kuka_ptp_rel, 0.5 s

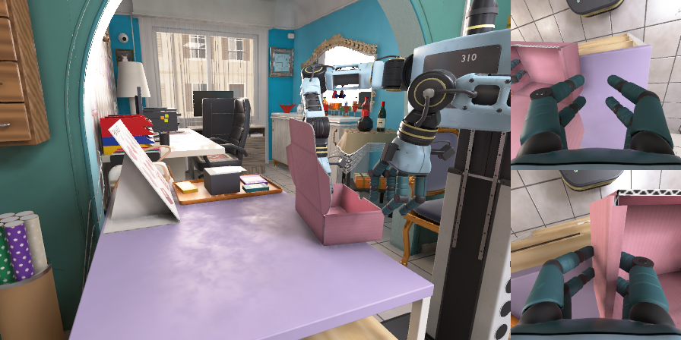R joints 93 49 -124 114 81 -51 -13, 405 -162 831, 3 17 -98, 20 96 17, 3, tips 18 -8 128, 19 12 129, -19 12 129, -19 -8 129. L joints 62 52 -70 114 80 -80 -44, 436 135 931, 3 -27 -96, 20 95 -25, 31, tips 19 23 131, 19 -23 131, -19 -23 132, -19 23 131. Torso joints 721. Base. Camera 881 558 1130, -34 -91 -23, -93 35 -1

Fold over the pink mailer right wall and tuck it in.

R: PTP_REL {A1 -0.09, A2 -0.04, A3 0.03, A4 -0.31, A5 0.25, A6 0.06, A7 -0.35}
R: GRIP(0.6)
L: PTP_REL {A1 0.05, A2 -0.28, A3 -0.05, A4 -0.35, A5 -0.01, A6 -0.06, A7 -0.08}
SET_base({forward 30.4, left -77.2, turn_left 5.39})
